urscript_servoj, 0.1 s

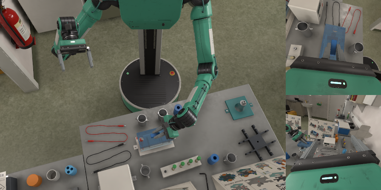R joints 30 42 12 141 -128 82 1, 528 -318 474, 93 29 -21, 35 -88 32, 110. L joints 48 12 -31 73 64 -79 135, 733 27 147, 18 -68 -71, -96 -27 0, 17. Torso joints 758. Camera 1096 -9 1361, -44 -2 -90, -1 100 -2
servoj([0.5165, 0.7361, 0.2097, 2.4522, -2.2356, 1.4329, 0.0154]) # right
rq_move(0) # right
servoj([0.8293, 0.2009, -0.5414, 1.2825, 1.1117, -1.3746, 2.3602]) # left
rq_move(215) # left
set_torso([0.758])

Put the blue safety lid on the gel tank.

servoj([0.8207, 0.1974, -0.5432, 1.2631, 1.1091, -1.3632, 2.3425]) # left
rq_move(233) # left
